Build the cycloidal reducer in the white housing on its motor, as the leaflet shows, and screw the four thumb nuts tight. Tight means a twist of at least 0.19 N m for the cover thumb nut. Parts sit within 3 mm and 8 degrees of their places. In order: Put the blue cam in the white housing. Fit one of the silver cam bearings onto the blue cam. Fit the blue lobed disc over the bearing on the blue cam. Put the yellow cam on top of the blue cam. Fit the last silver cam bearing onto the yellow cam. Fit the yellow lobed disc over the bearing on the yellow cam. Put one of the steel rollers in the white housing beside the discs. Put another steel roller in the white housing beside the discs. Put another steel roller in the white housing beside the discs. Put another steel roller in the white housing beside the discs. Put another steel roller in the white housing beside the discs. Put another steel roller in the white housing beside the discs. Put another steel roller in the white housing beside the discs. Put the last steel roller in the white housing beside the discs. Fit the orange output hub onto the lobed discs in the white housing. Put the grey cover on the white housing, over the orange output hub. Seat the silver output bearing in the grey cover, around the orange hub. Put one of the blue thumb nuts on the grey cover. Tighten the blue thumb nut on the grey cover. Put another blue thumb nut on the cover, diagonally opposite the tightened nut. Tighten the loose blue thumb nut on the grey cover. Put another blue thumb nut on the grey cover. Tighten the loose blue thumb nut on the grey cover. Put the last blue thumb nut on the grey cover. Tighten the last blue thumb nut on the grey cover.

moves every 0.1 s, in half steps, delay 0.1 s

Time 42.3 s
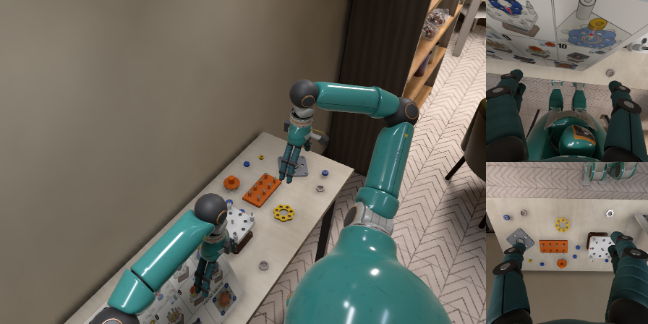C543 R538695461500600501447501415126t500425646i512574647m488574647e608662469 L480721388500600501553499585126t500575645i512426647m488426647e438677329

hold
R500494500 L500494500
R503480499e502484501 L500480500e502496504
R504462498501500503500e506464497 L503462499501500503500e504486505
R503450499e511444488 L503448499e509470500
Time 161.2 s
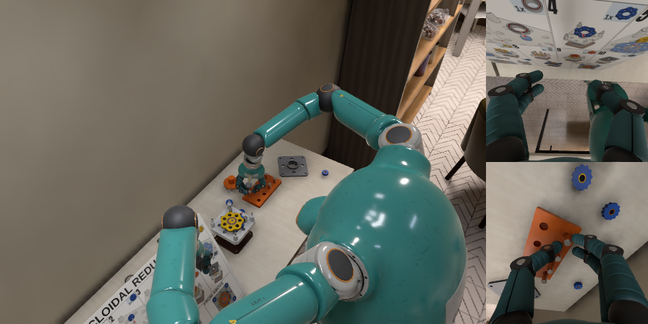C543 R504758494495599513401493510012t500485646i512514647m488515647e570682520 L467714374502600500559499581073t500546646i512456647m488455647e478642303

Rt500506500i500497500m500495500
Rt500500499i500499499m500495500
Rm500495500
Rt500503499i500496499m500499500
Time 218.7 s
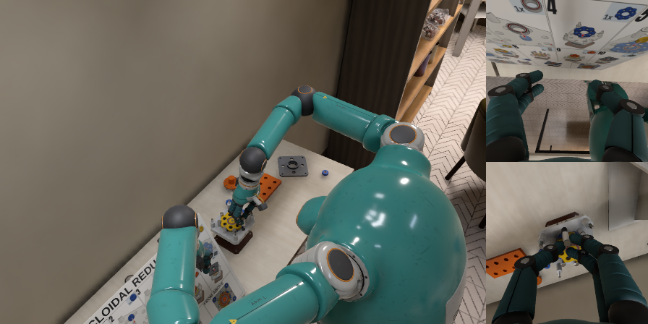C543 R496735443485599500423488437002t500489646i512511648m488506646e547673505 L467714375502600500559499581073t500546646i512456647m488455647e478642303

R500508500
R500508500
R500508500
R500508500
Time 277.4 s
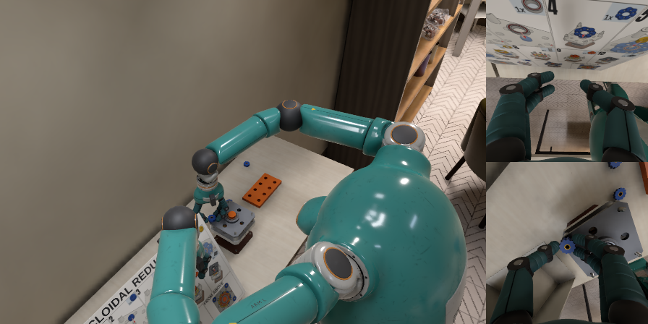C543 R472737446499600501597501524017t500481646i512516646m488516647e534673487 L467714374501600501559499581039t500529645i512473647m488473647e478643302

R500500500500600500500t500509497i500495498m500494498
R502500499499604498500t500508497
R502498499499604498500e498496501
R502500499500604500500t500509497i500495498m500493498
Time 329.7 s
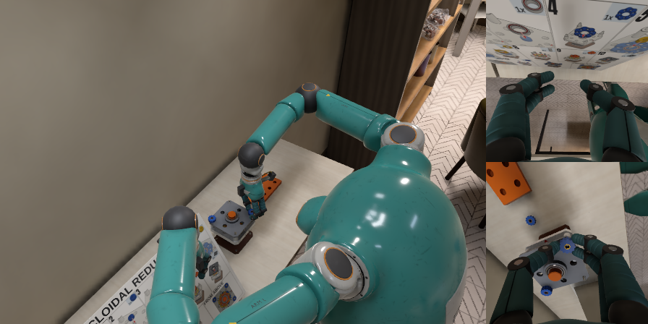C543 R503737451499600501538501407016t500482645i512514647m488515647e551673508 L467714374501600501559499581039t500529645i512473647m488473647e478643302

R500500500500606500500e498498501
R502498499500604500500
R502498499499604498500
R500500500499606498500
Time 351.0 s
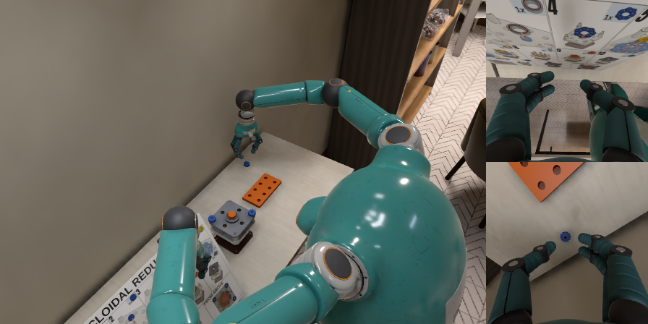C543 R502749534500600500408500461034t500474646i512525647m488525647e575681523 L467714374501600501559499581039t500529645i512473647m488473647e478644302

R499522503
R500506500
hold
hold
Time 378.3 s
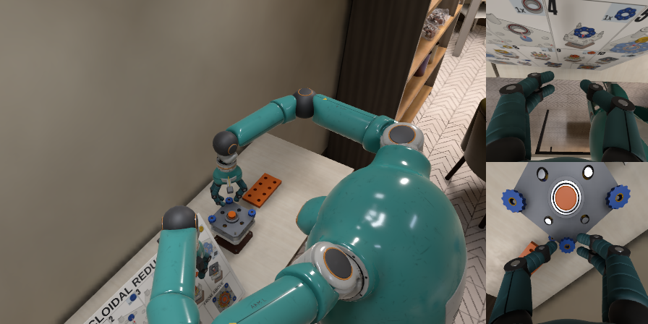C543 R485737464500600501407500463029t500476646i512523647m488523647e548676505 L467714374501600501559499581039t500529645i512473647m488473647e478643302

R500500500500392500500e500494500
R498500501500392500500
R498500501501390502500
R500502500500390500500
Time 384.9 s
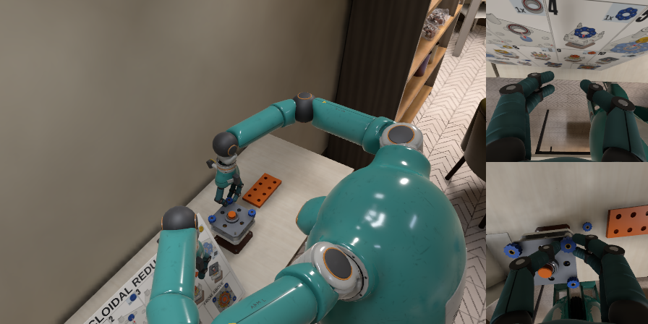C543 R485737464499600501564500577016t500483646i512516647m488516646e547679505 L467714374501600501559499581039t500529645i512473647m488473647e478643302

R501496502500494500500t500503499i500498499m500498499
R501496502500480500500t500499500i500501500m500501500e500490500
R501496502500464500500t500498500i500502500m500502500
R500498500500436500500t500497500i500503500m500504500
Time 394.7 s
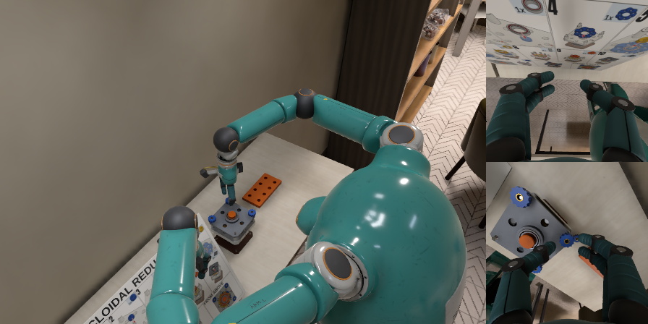C543 R486732465499600501477499597034t500474645i512525646m488525647e548675506 L467714374501600501559499581039t500529645i512473647m488473647e478644302

R513480515501440497500
R511488512501432497500
R509492511502430499500
R510494513502430499500e509488508
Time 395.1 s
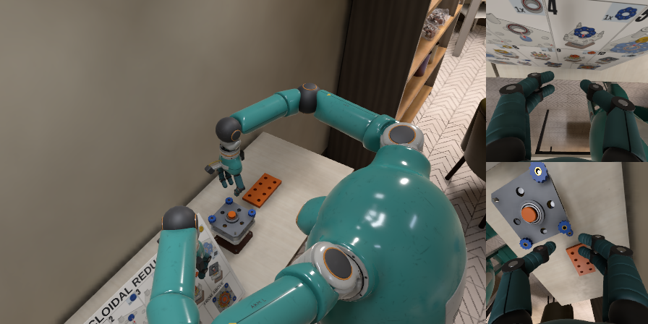C543 R489726468500600502435499576034t500474645i512525646m488525647e551673508 L467714374501600501559499581039t500529645i512473647m488473647e478644302

R511496512502430499500
R511496512502430499500
R511500512502430499500
R510502513502430499500
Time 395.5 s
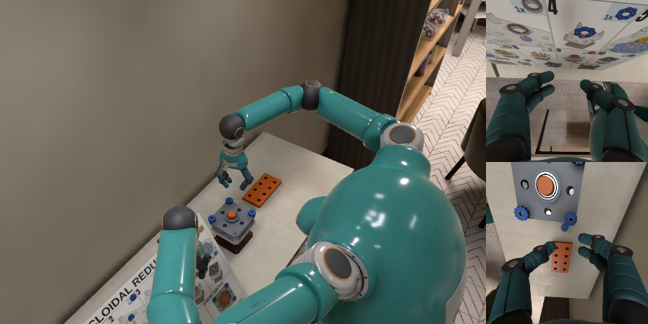C543 R491725471500600504405499532034t500474645i512525646m488525647e553671510 L467714374501600501559499581039t500529645i512473647m488473647e478644302

R509506511502430499500
R509508511503430501500
R508512509503430501500e512500509
R507514508503430501500e512498509
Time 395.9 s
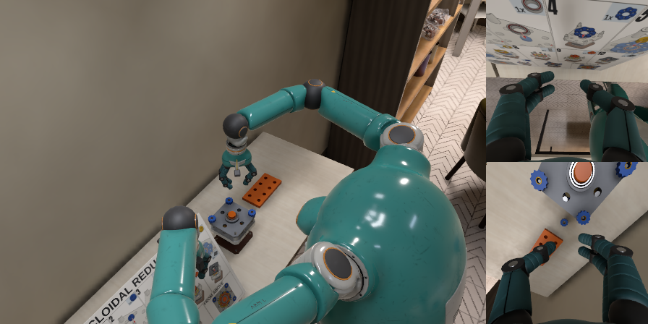C543 R493727473498600505402499480034t500474645i512525646m488525647e556672512 L467714374501600501559499581039t500529645i512473647m488473647e478644302

R506514506503430501500
R505516504501430502500
R505516504501430502500
R504516502501430502500
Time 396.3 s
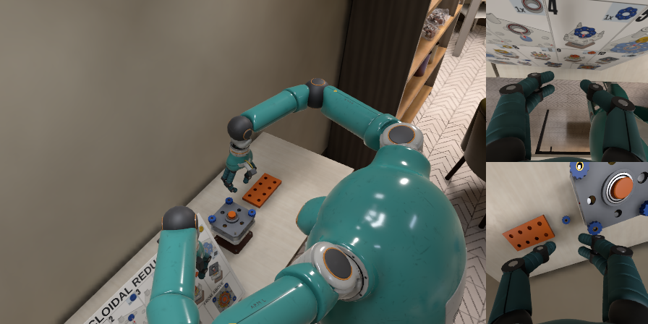C543 R495730474495600505426500433034t500474645i512525646m488525647e559673514 L467714374501600501559499581039t500529645i512473647m488473647e478644302

R502516503501430502500
R502516503503430501500
R501516502501430502500e510502506
R501518502501430502500e510502506
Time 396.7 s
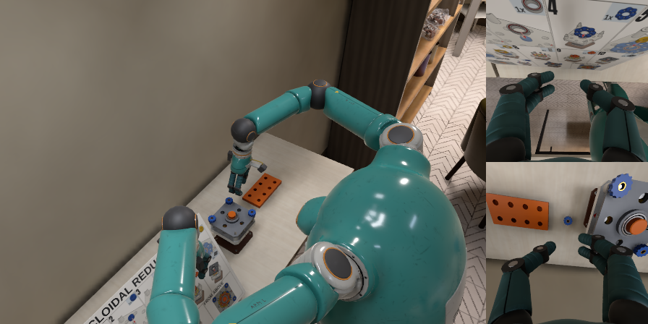C543 R495734475493600503470501405034t500474645i512525646m488525647e561675516 L467714374501600501559499581039t500529645i512473647m488473647e478644302

R501518502501430502500e510506506
R501518502499430503500e510510506
R500516500499430503500e509508504
R501516502499430503500e506508503
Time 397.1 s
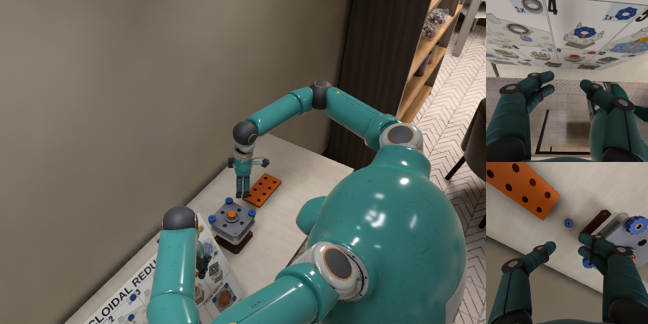C543 R495737475491600499516501401034t500474645i512525646m488525647e562676516 L467714374501600501559499581039t500529645i512473647m488473647e478643302

R500516500499430503500
R500518500499430503500
R498516501499428503500
R498516501498428501500
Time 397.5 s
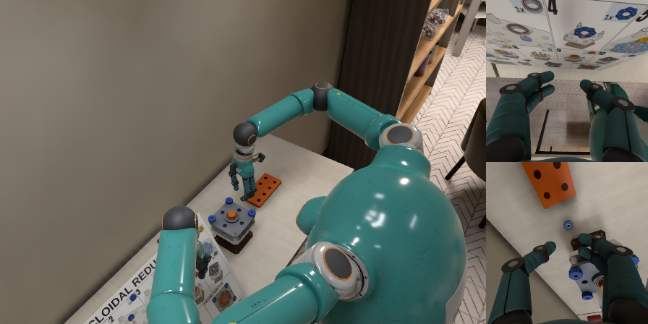C543 R495741475492600494569501428034t500474645i512525646m488525647e563679517 L467714374501600501559499581039t500529645i512473647m488473647e478643302

R500516500498430501500
R500518500499432503500
R498526501499440503500
R498534501500452500500e492512493
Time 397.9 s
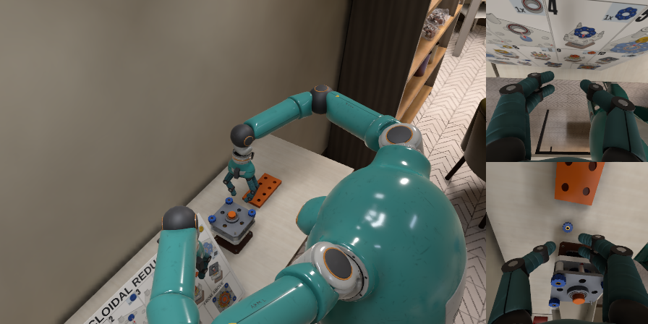C543 R495745475496599490596501471034t500474645i512525646m488525647e563682516 L467714374501600501559499581039t500529645i512473647m488473647e478643302

R500540500500472500500e493514495
R500538500
R500524500
R500506500500500500500
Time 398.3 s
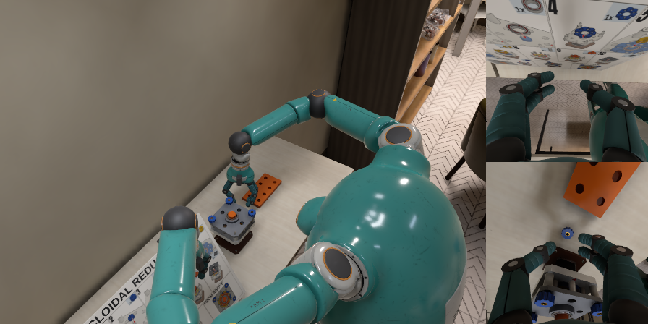C543 R495754475498599489599500488034t500474645i512525646m488525647e562685515 L467714374501600501559499581039t500529645i512473647m488473647e478644302

hold
R500500500
hold
hold
R501516497
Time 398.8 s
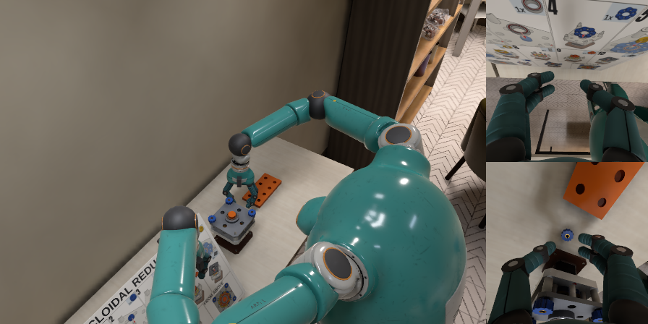C543 R495754475498599489599500489034t500474645i512525646m488525647e562685515 L467714374501600501559499581039t500529645i512473647m488473647e478644302

R500532496
R501540493
R500540496
R501534497
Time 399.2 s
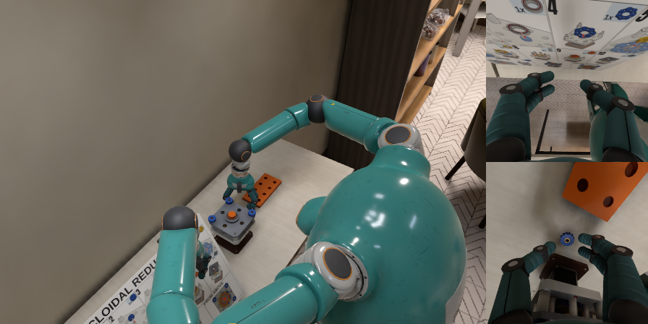C543 R495761474498599489599500489034t500474645i512525646m488525647e561689514 L467714374501600501559499581039t500529645i512473647m488473647e478644302

R500524496499498498500
R501512497
R500506500500500500500
hold
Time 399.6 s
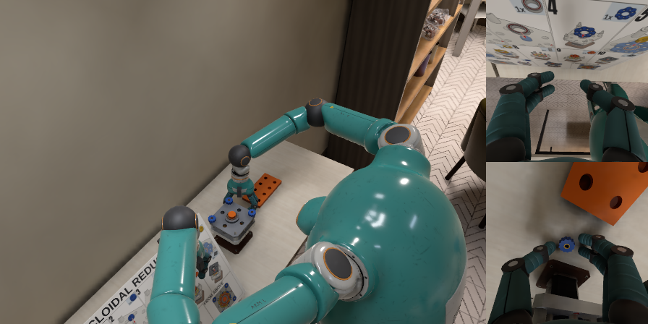C543 R495764474500599489599499489034t500474645i512525646m488525647e560691513 L467714374501600501559499581039t500529645i512473647m488473647e478644302

R500504500
Ri500500501
R500502500
hold
Ri500501502
hold
R500502500
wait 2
Rt500505500i500494500m500494500
hold
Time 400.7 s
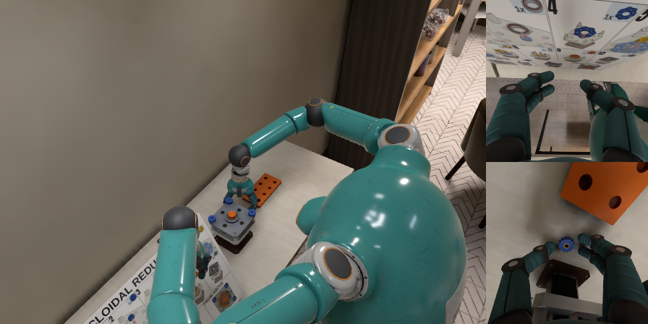C543 R495764474500599489599499489033t500474645i512524647m488525647e560691513 L467714374501600501559499581039t500529645i512473647m488473647e478644302

Rm500494500
Rt500505500i500494500m500494500
Rt500505500i500494500m500494500
Rm500494500
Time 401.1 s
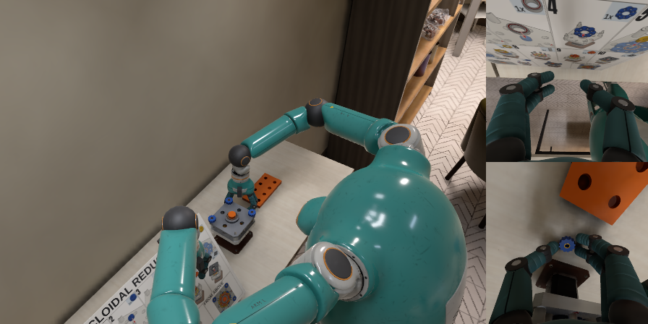C543 R495764474500599489599499489023t500479645i512521647m488519647e560691513 L467714374501600501559499581039t500529645i512473647m488473647e478644302

Ri500494499m500497499
Rt500499500i500494500m500499499
Ri500497500
Rt500504499i500498499m500496499
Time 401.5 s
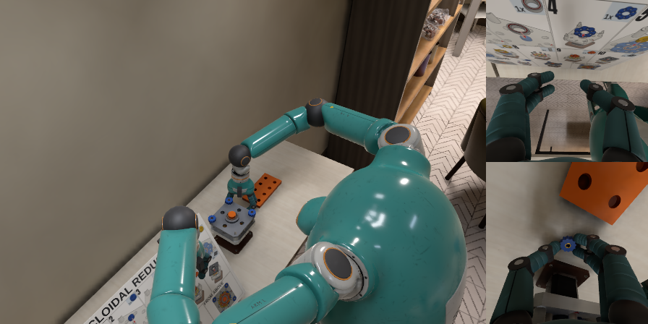C543 R495764474500599489599499489019t500481646i512518647m488516647e560691513 L467714374501600501559499581039t500529645i512473647m488473647e478644302

Rt500509497i500496498m500493498
hold
R498494501i500495499
R500476500
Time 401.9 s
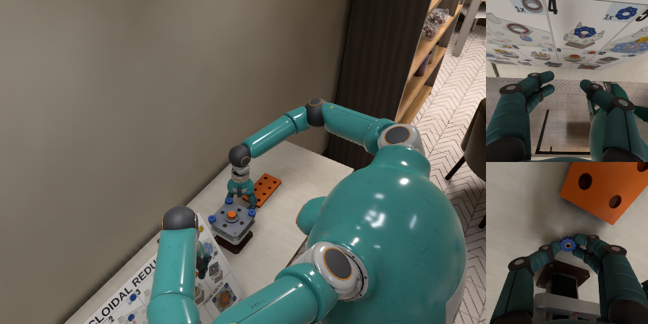C543 R495764474500599489599499489016t500483645i512518646m488515647e560691513 L467714374501600501559499581039t500529645i512473647m488473647e478644302

R500450500
R500428500500498500500
R502412499500494500500
R502400499500490500500e499440507
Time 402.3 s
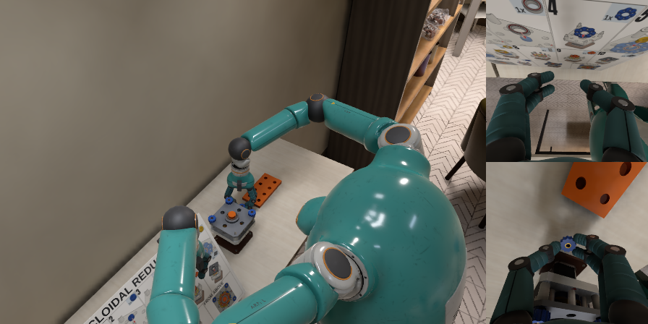C543 R495752474499599489600500490016t500483645i512517647m488515647e561683515 L467714374501600501559499581039t500529645i512473647m488473647e478644302

R502396499500488500500
R501394497499488498500
R498406480501488497500
R494420453502488499500
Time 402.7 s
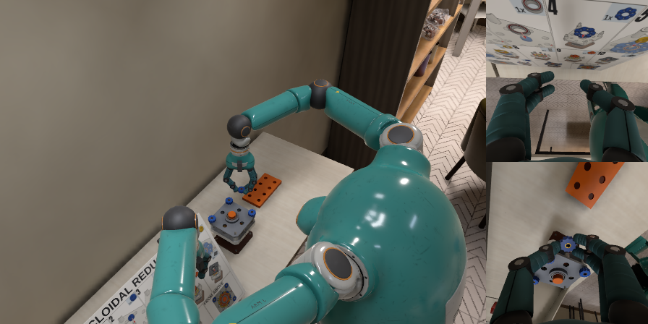C543 R495732473500599489600500498016t500483645i512517647m488515647e561674516 L467714374501600501559499581039t500529645i512473647m488473647e478643302

R491450423500488500500
R488486406499490498500e447488459
R487512397499490498500e442500450
R487520397500488500500
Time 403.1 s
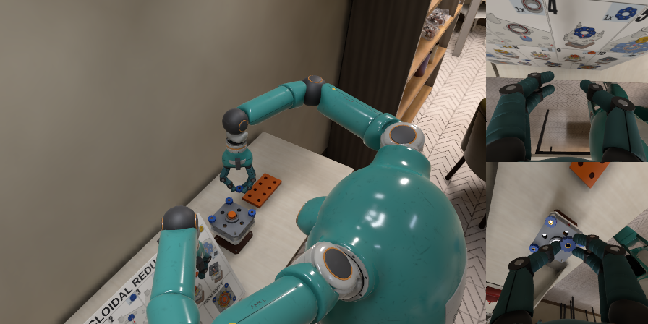C543 R493721455501599489600499507016t500483645i512517647m488515647e549668506 L467714374501600501559499581039t500529645i512473647m488473647e478644302

R489528403500490500500
R490536414500492500500
R492542438500494500500
R496542468
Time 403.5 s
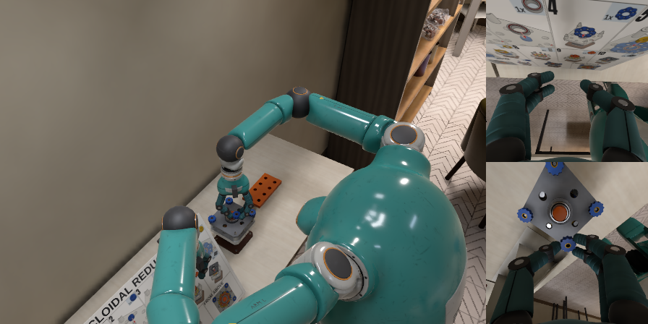C543 R491728435502599490599499514016t500483645i512517647m488515647e539672495 L467714374501600501559499581039t500529645i512473647m488473647e478643302

R499532489
R500514500498500501500
R501504502
R500500500
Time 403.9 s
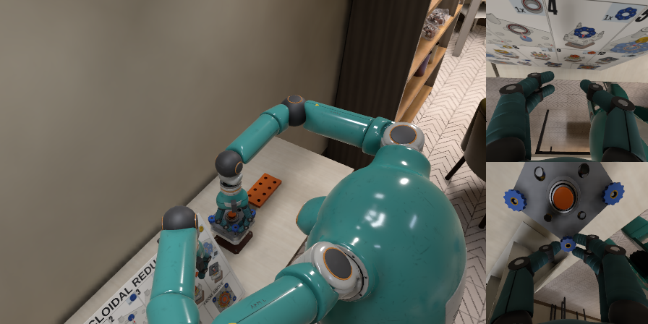C543 R490733433502599490599499515016t500483645i512517647m488515647e538675495 L467714374501600501559499581039t500529645i512473647m488473647e478643302

hold
hold
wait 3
R496504498504500500500
R496506498
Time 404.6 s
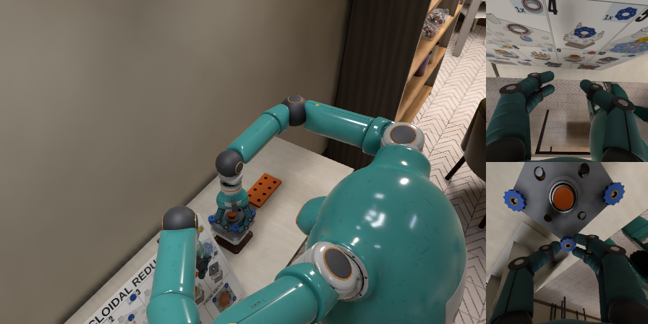C543 R490733433502600491599499515016t500483645i512517647m488515647e538675494 L467714374501600501559499581039t500529645i512473647m488473647e478644302

R497506499
R498506501
R500506500
R500508500
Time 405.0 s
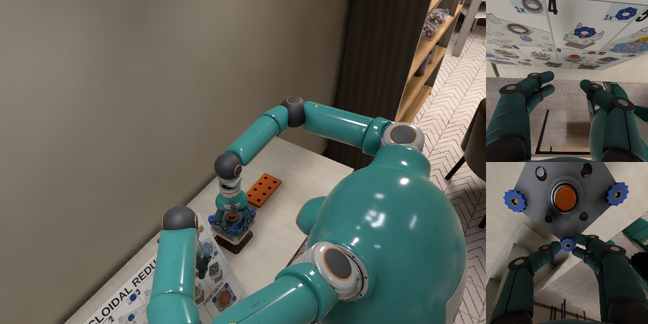C543 R489734433502600491599499515016t500483645i512517647m488515647e537675493 L467714374501600501559499581039t500529645i512473647m488473647e478644302

R499508498
R499506498
R500506500
hold
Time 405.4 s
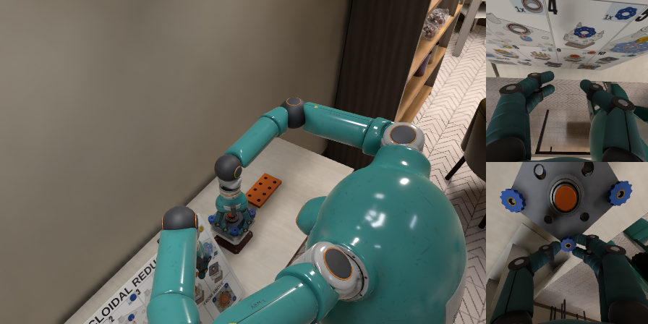C543 R489736432503600491599499515016t500483645i512518647m488515647e537676493 L467714374501600501559499581039t500529645i512473647m488473647e478644302

R500502500
hold
Ri500494498m500495499
hold
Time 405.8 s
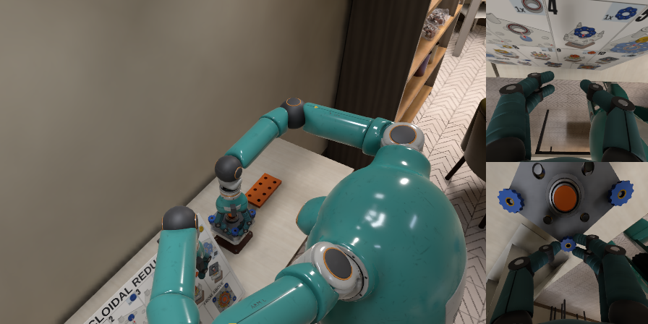C543 R490736432502600491599499515019t500481645i512519647m488517647e537676493 L467714374501600501559499581039t500529645i512473647m488473647e478644302

Rt500503499i500497499m500497499
Rt500499500i500500501m500500499
Rt500498500i500502500m500501500
Rt500497500i500503500m500503500
Rt500496500i500504499m500504500
Rt500496500i500505500m500507500
Rt500497500i500503500
Rt500498500m500503500
hold
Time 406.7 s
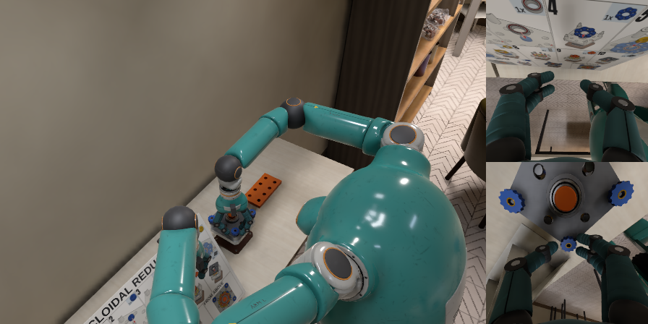C543 R489736433502600491599499515028t500477645i512523647m488522647e537676493 L467714374501600501559499581039t500529645i512473647m488473647e478643302

hold
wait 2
R502502499505500502500
R503504498515500506500
R503502498517500506500
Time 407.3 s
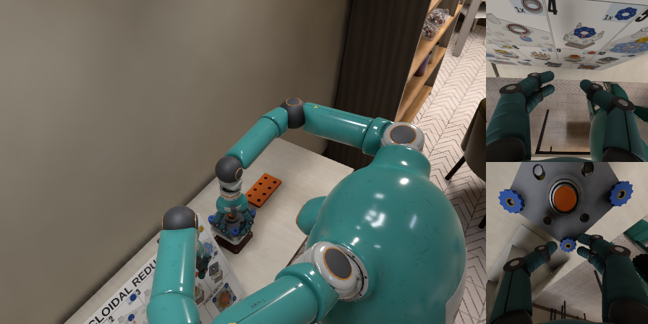C543 R490737432501600496599500515030t500476645i512523647m488523647e537675492 L467714374501600501559499581039t500529645i512473647m488473647e478644302

hold
hold
R500502500
hold
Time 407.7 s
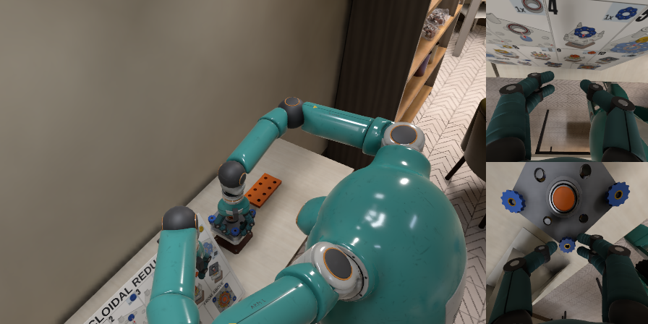C543 R490737432499600500599501515030t500476645i512523647m488523647e536674491 L467714374501600501559499581039t500529645i512473647m488473647e478643302

hold
R500500500500498500500
R500500500500494500500
R502500499500480500500e499490498
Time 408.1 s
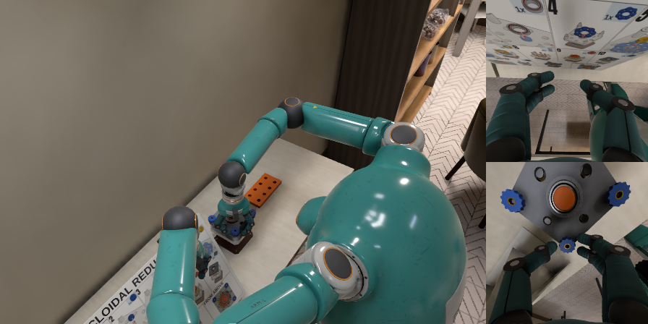C543 R490737432499600500599501517030t500476645i512523647m488523647e536674491 L467714374501600501559499581039t500529645i512473647m488473647e478643302

R502500499500466500500
R500498500500450500500
R500500500500438500500
R500500500501434502500
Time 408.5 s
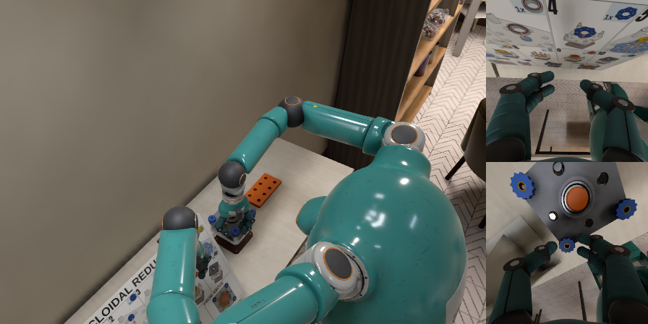C543 R490737432500600501586500550030t500476645i512523647m488523647e536673491 L467714374501600501559499581039t500529645i512473647m488473647e478643302

R500500500501438502500
R500500500500460500500
hold
hold
